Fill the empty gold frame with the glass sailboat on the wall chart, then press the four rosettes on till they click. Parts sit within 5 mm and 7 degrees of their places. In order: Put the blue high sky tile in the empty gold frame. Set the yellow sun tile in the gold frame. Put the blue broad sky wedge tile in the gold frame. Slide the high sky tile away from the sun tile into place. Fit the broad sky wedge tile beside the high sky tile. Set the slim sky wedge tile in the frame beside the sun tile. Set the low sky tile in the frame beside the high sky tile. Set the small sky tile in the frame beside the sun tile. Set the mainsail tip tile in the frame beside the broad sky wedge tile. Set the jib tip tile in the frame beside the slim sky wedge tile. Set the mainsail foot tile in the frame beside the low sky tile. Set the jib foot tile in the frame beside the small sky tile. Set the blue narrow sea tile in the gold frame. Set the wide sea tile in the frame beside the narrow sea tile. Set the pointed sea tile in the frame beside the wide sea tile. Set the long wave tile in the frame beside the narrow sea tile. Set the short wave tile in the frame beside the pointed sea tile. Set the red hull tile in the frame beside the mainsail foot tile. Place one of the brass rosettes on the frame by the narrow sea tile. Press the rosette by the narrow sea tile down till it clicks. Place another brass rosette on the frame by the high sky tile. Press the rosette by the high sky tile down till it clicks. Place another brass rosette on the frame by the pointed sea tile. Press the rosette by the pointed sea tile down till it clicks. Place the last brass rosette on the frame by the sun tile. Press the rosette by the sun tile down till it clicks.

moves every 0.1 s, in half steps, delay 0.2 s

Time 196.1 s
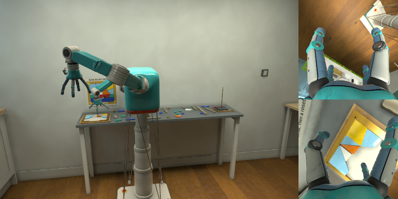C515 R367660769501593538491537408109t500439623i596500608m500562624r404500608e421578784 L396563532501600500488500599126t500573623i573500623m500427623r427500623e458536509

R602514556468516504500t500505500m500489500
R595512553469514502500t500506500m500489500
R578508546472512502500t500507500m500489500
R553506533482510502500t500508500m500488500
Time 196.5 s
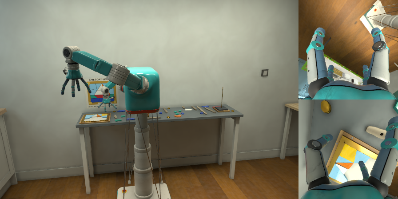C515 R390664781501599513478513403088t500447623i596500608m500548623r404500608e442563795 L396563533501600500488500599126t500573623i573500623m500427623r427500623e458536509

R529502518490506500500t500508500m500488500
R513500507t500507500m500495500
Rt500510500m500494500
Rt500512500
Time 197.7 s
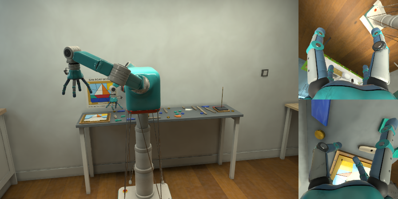C515 R403665787501600501472501404043t500470623i592500612m500527622r408500612e452558796 L399564533501600500488500599126t500573623i573500623m500427623r427500623e463536510

Ri502500498r498500498 B466500501
Ri504500496r498500498 B461500501
Rr498500498 B456500501
B452500502
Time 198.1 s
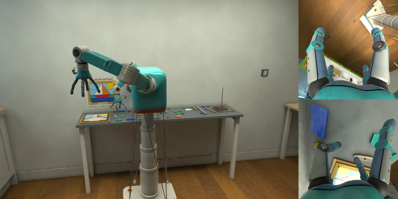C515 R416665788501600501472501404048t500469623i592500613m500530623r409500613e466558798 L412564534501600500488500599126t500573623i573500623m500427623r427500623e477536511

B448500502
Rr496500497 B443500502
B439500502
B436500502
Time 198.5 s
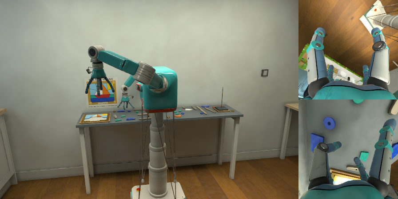C515 R434665790501600501473501404048t500469623i592500612m500530623r410500614e482558800 L431564536501600500488500599126t500573623i573500623m500427623r427500623e494536513

Rr497500497 B434500502
Rr497500497 B431500502
Rr497500497 B429500502
B428500502
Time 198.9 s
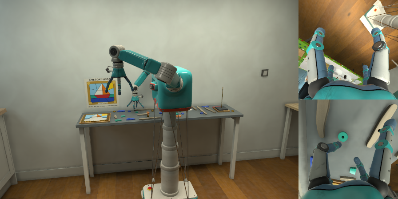C515 R464665794501600501473501404048t500469623i592500612m500530623r407500611e515558804 L462564540501600500488500599126t500573623i573500623m500427623r427500623e529536517

B426500502
B425500502
B424500501
B424500502
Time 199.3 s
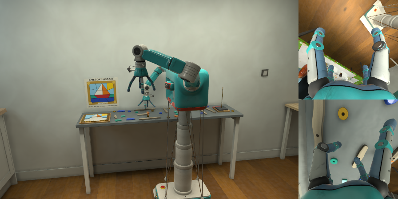C515 R495665797501600501473501404048t500469623i592500612m500530623r407500611e546558808 L494563544501600500487500599126t500573623i573500623m500427623r427500623e560536521

B426500502
B427500502
B428500502
B429500502
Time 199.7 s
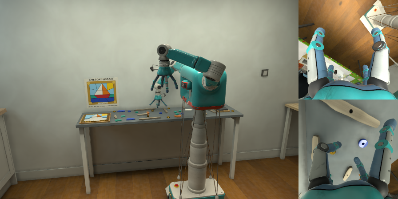C515 R523665801500600501474501404048t500469623i592500612m500530623r407500611e570558811 L523563547501600500487500599126t500573623i573500623m500427623r427500623e585536524

B432500501
B433500501
B437500502
B441500502
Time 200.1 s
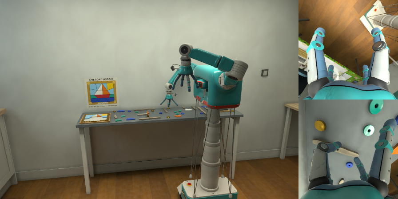C515 R553665805500600501474501403048t500469623i592500612m500530623r407500611e600558815 L553563551501600500487500599126t500573623i573500623m500427623r427500623e616536528

B444500502
B448500502
B452500502
B457500502
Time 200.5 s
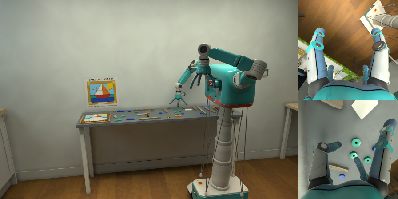C515 R578665808500600501474501403048t500469623i592500612m500530623r407500611e625558818 L579563554501600500487500599126t500573623i573500623m500427623r427500623e642536532

B462500502
B466500502
B472500502
B478500501
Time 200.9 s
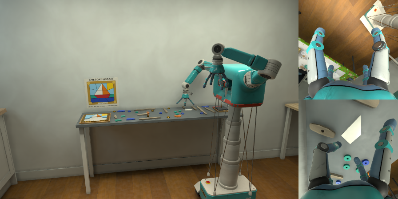C515 R596665810500600501474501403048t500469623i592500612m500530623r407500611e643558821 L598563556501600500487500599126t500573623i573500623m500427623r427500623e661536534

B484500501
B489500501
B494500501
hold
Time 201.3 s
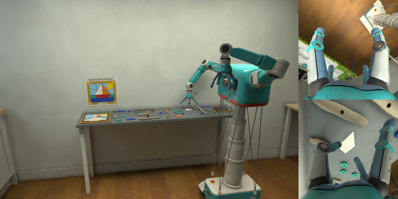C515 R607665812500600501474501403048t500469623i592500612m500530623r407500611e654558822 L609563558501600500486500599126t500573623i573500623m500427623r427500623e672536536

hold
hold
hold
hold
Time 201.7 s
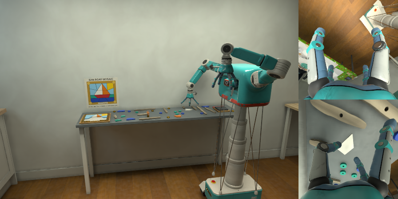C515 R607665812500600501475501403048t500469623i592500612m500530623r407500611e655558822 L610563558501600500486500599126t500573623i573500623m500427623r427500623e673536536

hold
hold
hold
hold
